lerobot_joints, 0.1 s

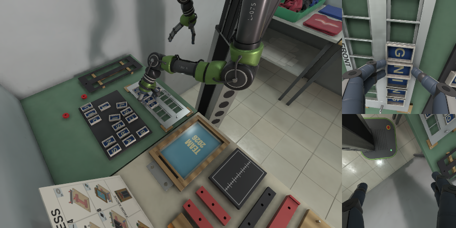R joints 2 -62 143 -1 -109 -2, 79 -221 1037, 22 0 -98, 98 0 22, 126, tips 0 -75 146, 12 74 147, -12 74 147. L joints -42 -19 99 -36 -67 -95, 320 66 878, -1 -11 -99, 87 49 -6, 49, tips 0 33 145, 12 -33 147, -12 -33 147. Torso joints 827. Base. Camera 336 647 1534, -14 -57 -81, -98 19 4
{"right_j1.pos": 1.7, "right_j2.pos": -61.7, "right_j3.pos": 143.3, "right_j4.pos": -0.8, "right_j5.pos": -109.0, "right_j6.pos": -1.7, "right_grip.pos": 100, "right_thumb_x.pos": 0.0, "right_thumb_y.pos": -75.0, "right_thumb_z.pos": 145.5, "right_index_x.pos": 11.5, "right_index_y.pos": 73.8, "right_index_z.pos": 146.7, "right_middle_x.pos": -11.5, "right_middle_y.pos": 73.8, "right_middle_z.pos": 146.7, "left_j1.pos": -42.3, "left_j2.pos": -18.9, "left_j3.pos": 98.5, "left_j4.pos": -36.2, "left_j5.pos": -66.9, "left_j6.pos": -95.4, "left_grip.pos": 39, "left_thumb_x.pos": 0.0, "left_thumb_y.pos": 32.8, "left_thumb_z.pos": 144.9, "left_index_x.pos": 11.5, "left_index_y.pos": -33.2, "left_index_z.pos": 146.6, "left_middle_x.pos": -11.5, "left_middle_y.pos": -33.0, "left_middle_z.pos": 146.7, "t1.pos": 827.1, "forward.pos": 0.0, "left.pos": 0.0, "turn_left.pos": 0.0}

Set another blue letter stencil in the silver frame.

{"right_j1.pos": 1.2, "right_j2.pos": -61.7, "right_j3.pos": 143.3, "right_j4.pos": -0.6, "right_j5.pos": -109.1, "right_j6.pos": -1.2, "right_grip.pos": 100, "right_thumb_x.pos": 0.0, "right_thumb_y.pos": -74.8, "right_thumb_z.pos": 145.6, "right_index_x.pos": 11.5, "right_index_y.pos": 73.6, "right_index_z.pos": 146.8, "right_middle_x.pos": -11.5, "right_middle_y.pos": 73.6, "right_middle_z.pos": 146.8, "left_j1.pos": -45.7, "left_j2.pos": -16.7, "left_j3.pos": 96.0, "left_j4.pos": -39.5, "left_j5.pos": -71.7, "left_j6.pos": -94.1, "left_grip.pos": 27, "left_thumb_x.pos": 0.0, "left_thumb_y.pos": 20.8, "left_thumb_z.pos": 142.3, "left_index_x.pos": 11.5, "left_index_y.pos": -22.7, "left_index_z.pos": 144.7, "left_middle_x.pos": -11.5, "left_middle_y.pos": -21.6, "left_middle_z.pos": 144.7, "t1.pos": 827.1, "forward.pos": 0.0, "left.pos": 0.1, "turn_left.pos": 0.0}
